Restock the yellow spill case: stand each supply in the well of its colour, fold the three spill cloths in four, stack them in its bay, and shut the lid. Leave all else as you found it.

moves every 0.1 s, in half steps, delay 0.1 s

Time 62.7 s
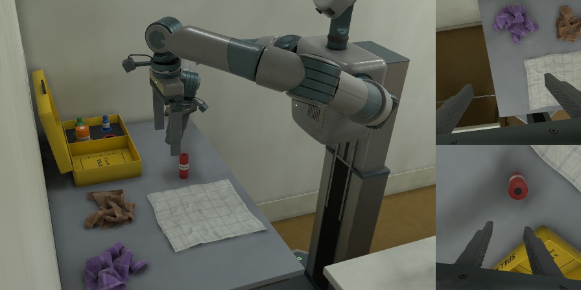C530 R466727653479596516438500422055e480662729 L472648513500600500462500593128e553594490

R563520441e466502427
R539510465
hold
hold
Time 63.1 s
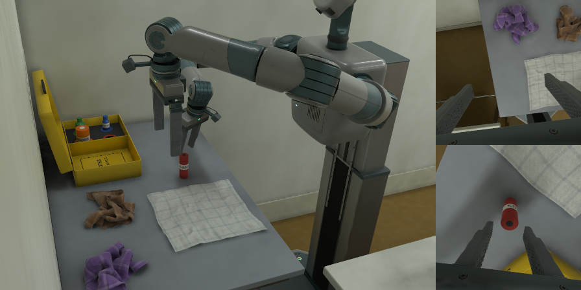C530 R476730643479596517438500422055e474664716 L472648512500600500462500593128e553594490

hold
hold
hold
hold
hold
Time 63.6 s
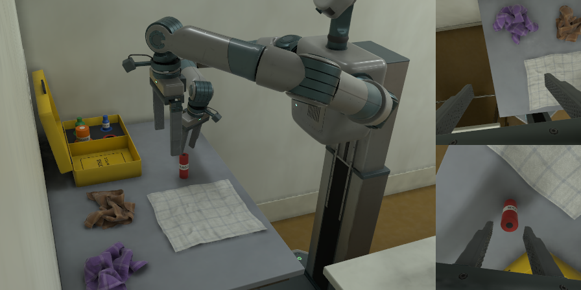C530 R476730643479596516438500422055e474664716 L472648513500600500462500593128e554594490

R502500500
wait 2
R500520502
R496544504
R494572505
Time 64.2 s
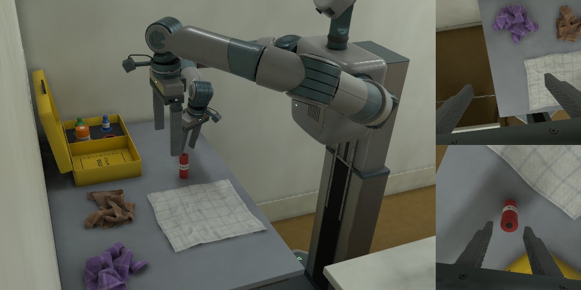C530 R476731643479596516438500422055e474664716 L472648513500600500462500593128e554594490

R491586507
R493580507
R496562506
R498536504
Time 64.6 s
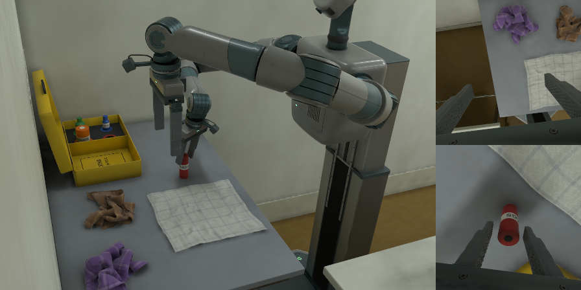C530 R474744644480596516438500422055e476671717 L472648513500600500462500593128e554594490

hold
hold
hold
hold
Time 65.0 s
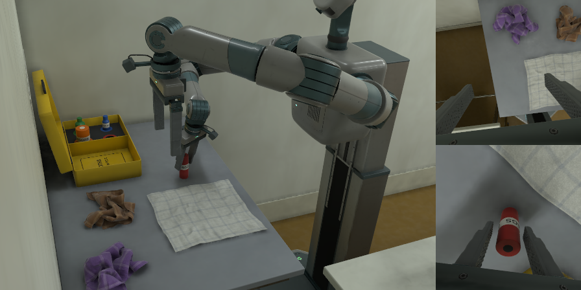C530 R474749645479596516438500422055e477673717 L472648513500600500462500593128e554594490

R502498500500500500496
hold
R502498500500500500496
hold
R502498500500500500496
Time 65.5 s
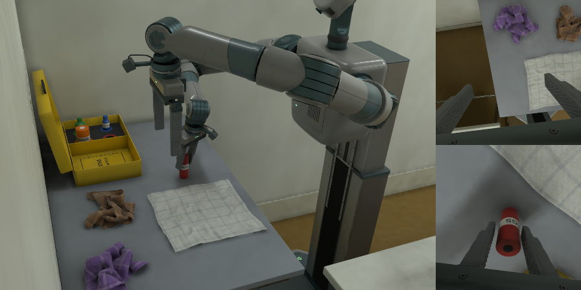C530 R474749645479597516438500422047e477673717 L472648513500600500462500593128e554594490

hold
R502498500500500500496
hold
R502498500500500500496
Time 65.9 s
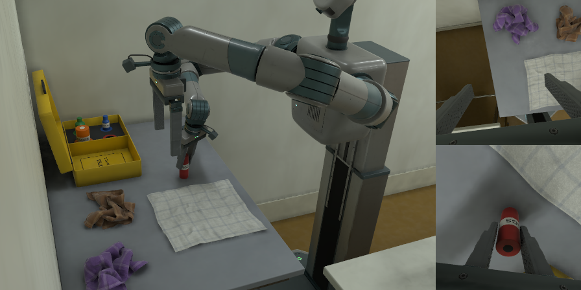C530 R474749645480597516438500422039e477673717 L472648513500600500462500593128e554594490

hold
R502498500500500500496
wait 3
R498470504
R491442507
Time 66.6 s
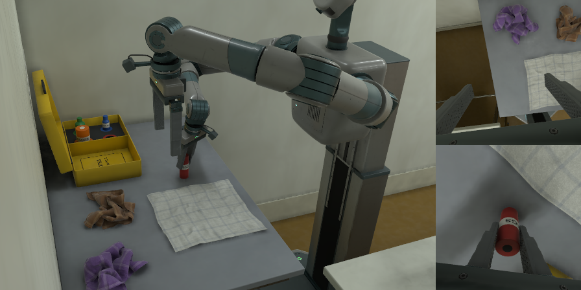C530 R474749645480597516438500422035e477673717 L472648513500600500462500593128e554594490

R481408512
R474392520
R457390533
R442404547
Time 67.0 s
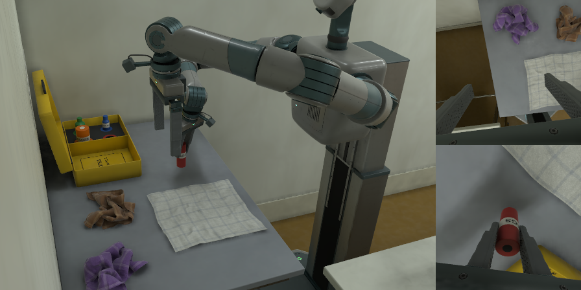C530 R470735647480597516438500422035e477666720 L472648513500600500462500593128e554594490

R422434564500502500500
R409460575500504500500e529458563
R403480582500506502500e531470557
R401486584500506502500e530472551
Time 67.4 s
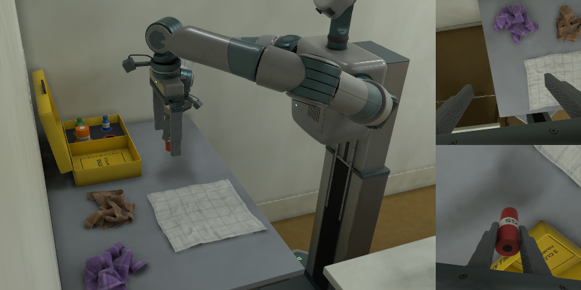C530 R457724657481597516437500422035e480657729 L472648513500600500462500593128e554594490

R401490584
R401490584500504502500
R401490584500504502500
R401490584502506502500
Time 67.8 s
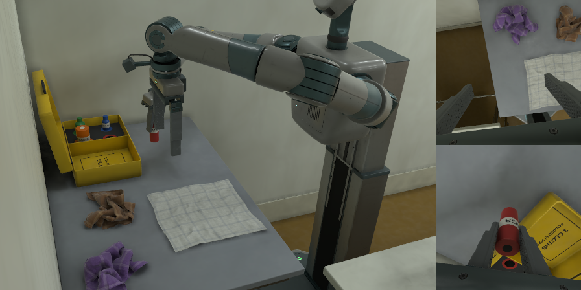C530 R441723671481597517435500424035e485653738 L472648513500600500462500593128e554594490

R399490582
R399490582502504502500
R397492578500504502500
R395494575500504502500
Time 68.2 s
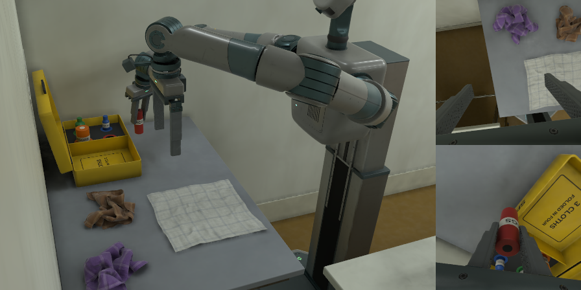C530 R423722685482597518433501426035e487651741 L472648513500600500462500593128e554594490

R392498567
R386502561
R383506554
R388512549
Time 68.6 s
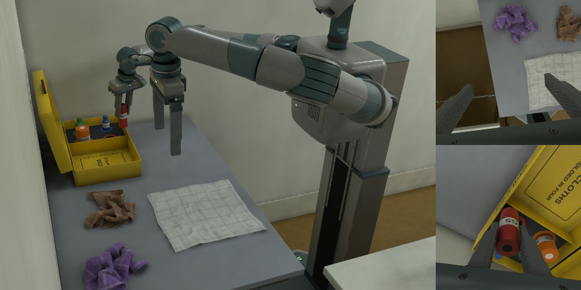C530 R405722697482597517432501427035e485651739 L472648513500600500462500593128e554594490

R419524533502500504500
R454536518
R483530507
hold
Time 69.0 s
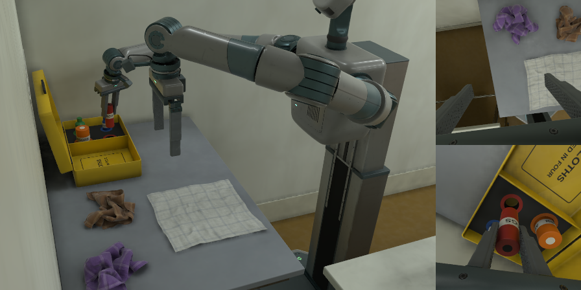C530 R392727702481597518432500427035e480653731 L472648513500600500462500593128e554594490

hold
hold
R502498496
hold
hold
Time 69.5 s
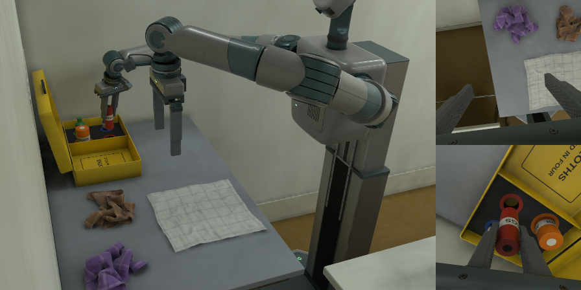C530 R391729703481597518432500427035e480654730 L472648513500600500462500593128e554594490

hold
R504496496
hold
hold
hold
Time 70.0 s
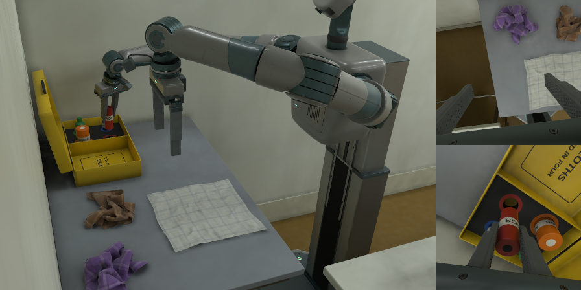C530 R392729702481597518432500427035e480654730 L472648513500600500462500593128e554594490

hold
R504508498
R502520498
R502536498
R502544498
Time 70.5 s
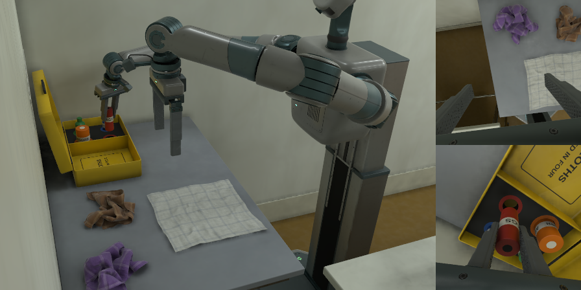C530 R392731702481597518432500427035e480655730 L472648513500600500462500593128e554594490

R502540498
R502532498
hold
R504506500
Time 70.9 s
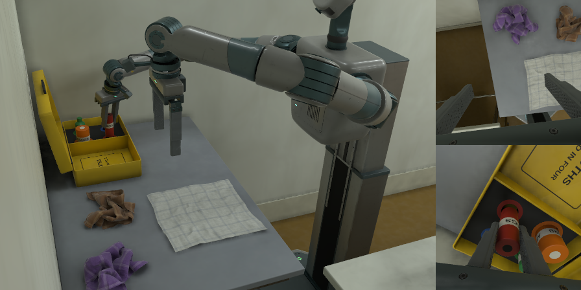C530 R391738702481597518432500427035e480658729 L472648513500600500462500593128e554594490

hold
hold
hold
R502504498
R502512498
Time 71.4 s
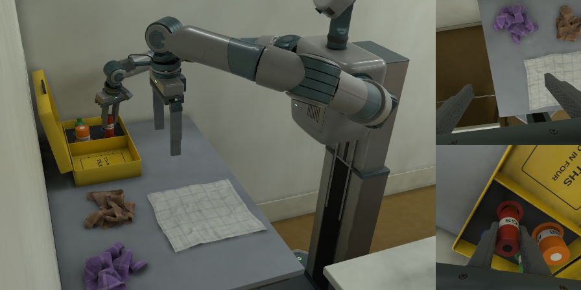C530 R392739702481597518432500427035e480659729 L472648513500600500462500593128e554594490

R502522498
R502528498
R502532498
R502532498
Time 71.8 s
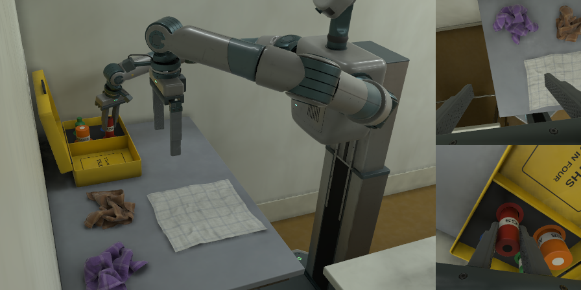C530 R391742702481597518432500427035e480660728 L472648513500600500462500593128e554594490

R502528498
R504520498
R502510498
hold
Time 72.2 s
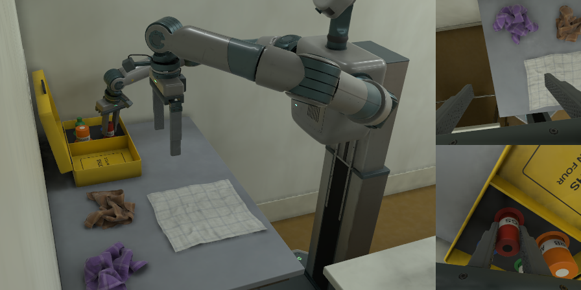C530 R391747702481597518432500427035e479663727 L472648513500600500462500593128e554594490

hold
hold
R504498500500500500519
hold
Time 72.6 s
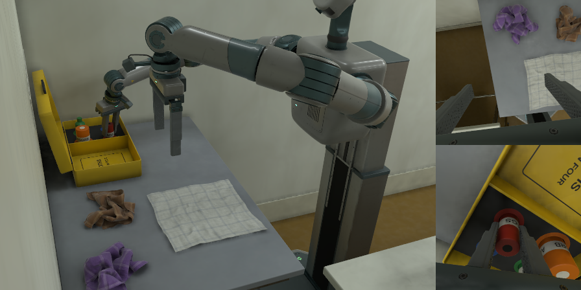C530 R391748702481597518432500427038e479663727 L472648513500600500462500593128e554594490

hold
hold
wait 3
R506468495 L515514509500492500460
R511438491 L529532518500482500460
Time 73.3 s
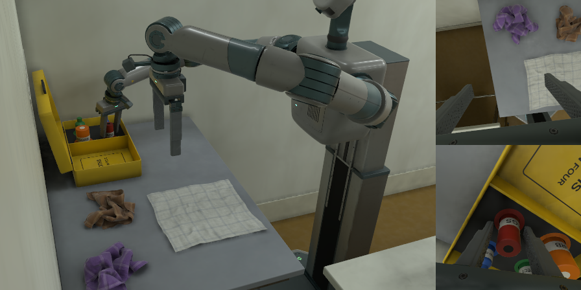C530 R391748702481597518432500427054e479663727 L472648513500600500462500593128e554594490

R517402485 L544552530500472500460
R528388480e500450518 L553564537500466500460
R551398464498504498500 L557570543502462500460
R578424450496508496500 L558574545502460500488
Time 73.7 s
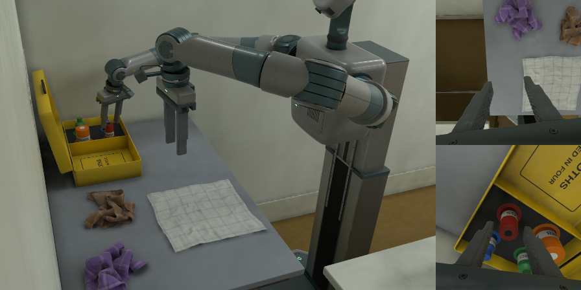C530 R394734700481596518432500427054e480658730 L479657518500600499448501586046e557596486

R602458438496512496500 L556574545502460500500e520512480
R614478433494514496500 L556574545500460500500
R620490430494514496500 L558574545500460500500
R622494430495514494500 L558574547502460500500
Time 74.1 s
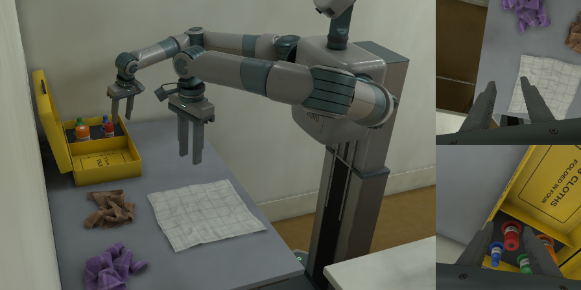C530 R409726690483597517427499431054e483653736 L487669525500600499430500572044e561598482

R622494428495514494500 L558574545502460500500
R622494428495516494500 L559574543502460500500
R622494428493516493500 L558574545502460500500e496512496
R622496428493514493500 L558574545502460500500
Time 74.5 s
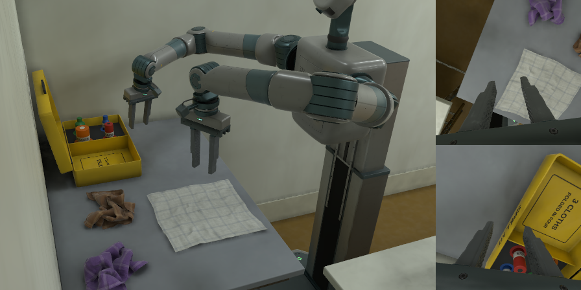C530 R429725678486598515422499438054e486653739 L497682533500600500416500554044e562600480

R622496428493514493500 L556572545502460500500
R622496428495514494500 L555570543500460500500
R623496426495514494500 L553568541500460500500
R623496426495514494500e480508472 L553568539500460500500
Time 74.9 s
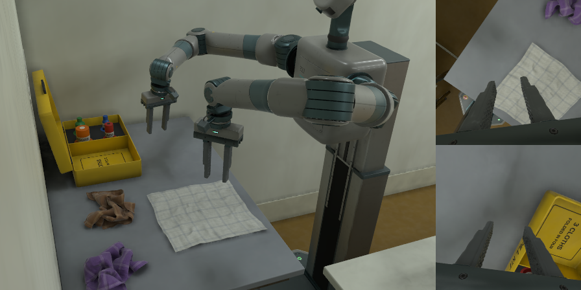C530 R449724667490599512417499444054e486655739 L505694540500600500406500533044e561602480

R622498428493516493500 L555572541502462500500e475518510
R622502430493516491500 L561578543502462500500
R622512432493516493500 L564584548502464500500
R622520434493514493500 L568588550500466500500
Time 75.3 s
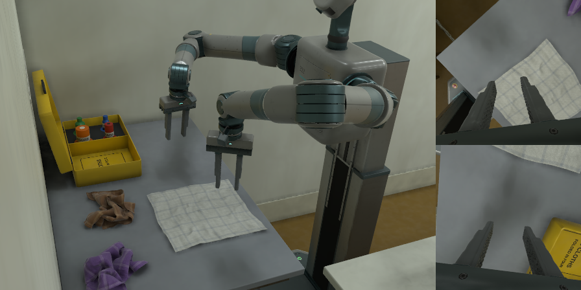C530 R468724655494599509412499452054e483656734 L514706547499600500401500511044e557604481

R620530436492510495500 L572592552500466498500
R620538438494508496500 L572594552500464500500
R615548441494508496500 L572594550502464500500e444574525
R615554445492508495500 L572594550502462500500e444584527
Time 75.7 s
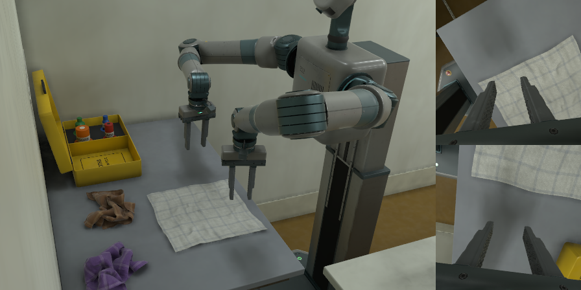C530 R487730645496600506410499457054e479663726 L525722556500600499400500491044e549612485

R613558447492508495500 L572594550502462500500
R611558449492506495500 L572592550500464500500
R594548456494506496500 L561578543500470500500
R571538468494504498500e500546454 L545558532500476500500
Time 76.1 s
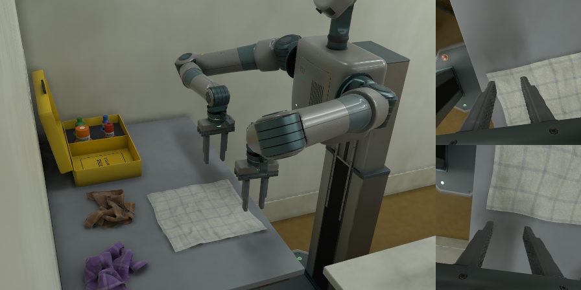C530 R505739636499600502408500461054e477674715 L537738564500600499404500471044e539628489

R544520482e500526474 L529534518
R523510492 L515514509502492500500
hold
hold
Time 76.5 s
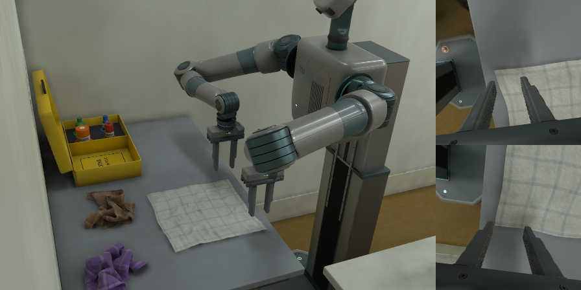C530 R513743633499600500407500463054e477681709 L541744567500600500407500463044e536639492

hold
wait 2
R500498500
R500500502 L504498500
hold
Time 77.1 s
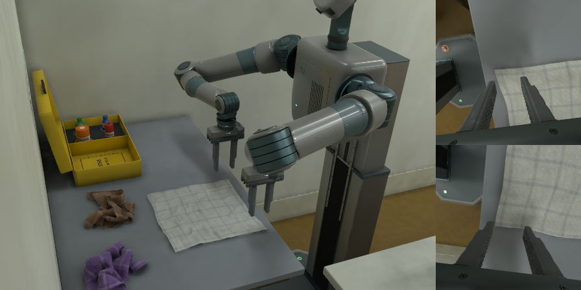C530 R513743633500600500407500463054e477681709 L541744567500600500407500463044e536639491

hold
R502498500
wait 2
E508502
E528508
E550514
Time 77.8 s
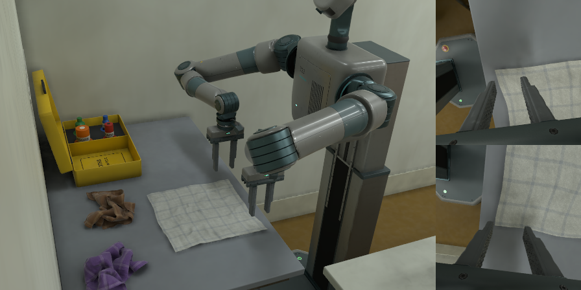C530 R512743633500600500407500463054e477681709 L541743567500600500407500463044e536639491

E559517
E547513
hold
hold
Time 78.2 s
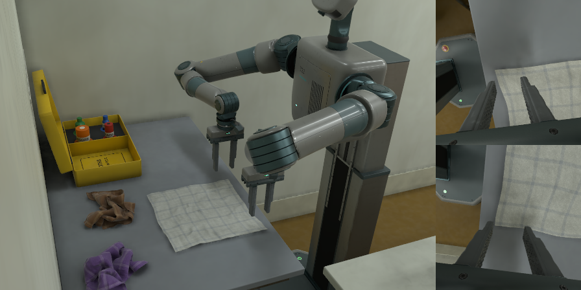C530 R512743633500600500407500463054e477681709 L541744567500600500407500463044e536639491

hold
hold
hold
hold
R502512501500500500496 L502512501
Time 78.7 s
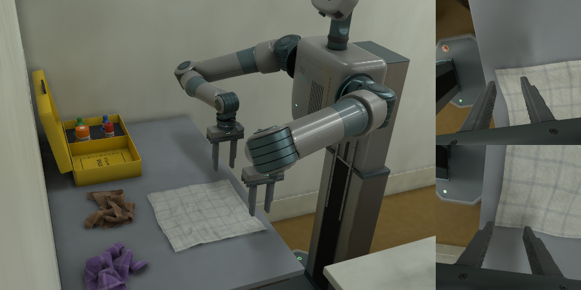C530 R512743633500600500407500463054e477681709 L541744567500600500407500463044e536639491

R502526501 L500526500e497520503
R502542501500500500496e508512507 L500544500e494534506
R501552503e516524510 L498552499e496544505
R499558502 L498558499e508564496
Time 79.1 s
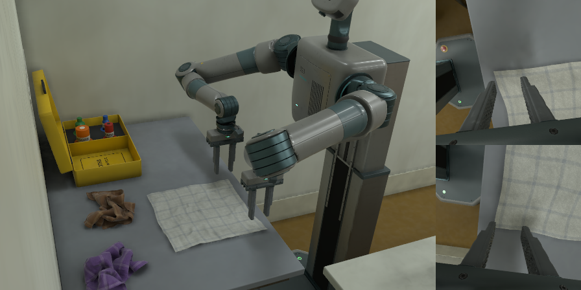C530 R512748633500600500407500463046e478682710 L541748567500600500407500463044e535642492

R499558502 L498558499e518580489
R501550503 L500550500
R502538501 L500538500
R502522501 L500522500
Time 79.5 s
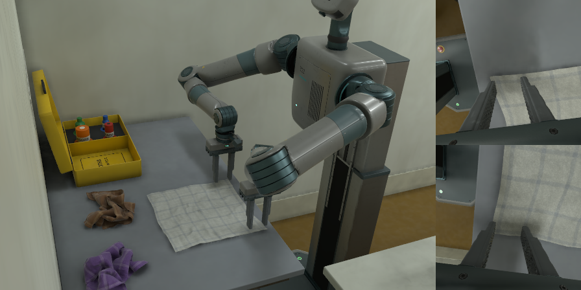C530 R512757633500600500407500462046e480687711 L540757567500600500407500463044e537653491

hold
L502502501
hold
hold
hold
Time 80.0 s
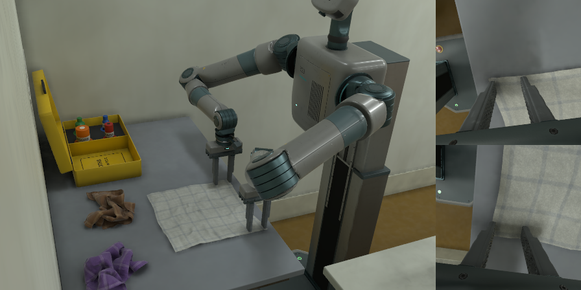C530 R512759633500600500407500462046e481688712 L540760567500600500407500463044e538656491

R503502499 L502502501
R503506499 L502506501
R503508499 L502508501
R502508501 L502508501
hold
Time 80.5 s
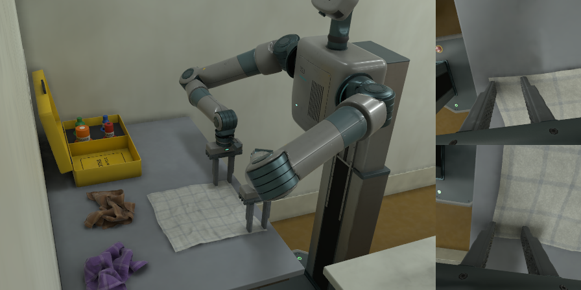C530 R512760633500600500407500463046e482689712 L540761567500600500407500463044e538657491

hold
hold
R501500498500500500497 L503502499
hold
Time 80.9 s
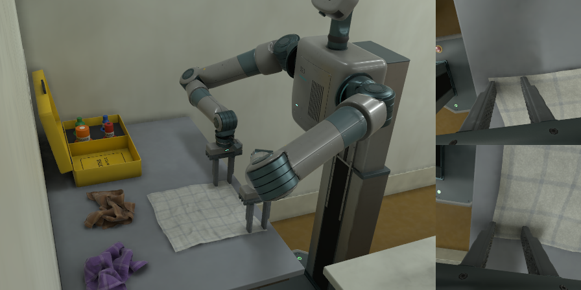C530 R512761633500600500407500462045e482689712 L540761567500600500407500463044e538657491

hold
hold
R502498501
hold
hold
R502502501
R503504499 L503504499
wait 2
R502504501500500500493 L503504499500500500493
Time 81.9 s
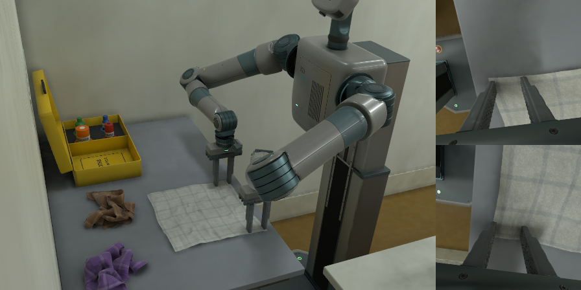C530 R512761633500600500407500463043e482689712 L540761567500600500407500463044e538657491

hold
R502504501500500500493
L502504501500500500493
R502504501500500500493
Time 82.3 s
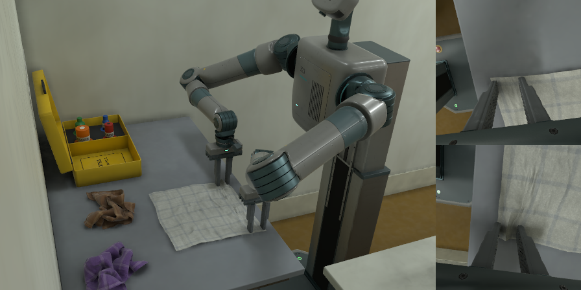C530 R512761633500600500407500462029e482689712 L540761567500600500407500463031e538657491

L503504499500500500493
R502504501500500500493
L503504499500500500493
R502504501500500500494
